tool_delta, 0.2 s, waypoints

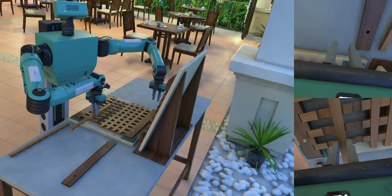R -208 784 1389, 0 100 -1, 90 0 -44, 17. L 163 791 1684, 0 100 0, 90 0 -44, 26. Base. Camera 863, 5 43 90, 99 -13 0

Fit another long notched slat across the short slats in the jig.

R554514499500501500492 L548524500500500500500 B500500500
